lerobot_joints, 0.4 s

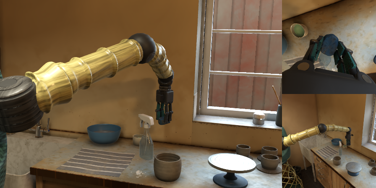R joints 112 27 29 50 -38 -66 34, 994 -438 195, 6 1 -100, -52 -85 -4, 43. Torso joints 778. Camera -658 -793 609, 95 28 -17, 29 -96 2
{"j1.pos": 111.8, "j2.pos": 26.6, "j3.pos": 28.5, "j4.pos": 50.5, "j5.pos": -38.4, "j6.pos": -65.9, "j7.pos": 33.8, "grip.pos": 38, "t1.pos": 778.0}

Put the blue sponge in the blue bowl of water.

{"j1.pos": 110.0, "j2.pos": 20.4, "j3.pos": 30.6, "j4.pos": 48.5, "j5.pos": -38.2, "j6.pos": -63.7, "j7.pos": 39.1, "grip.pos": 38, "t1.pos": 778.0}
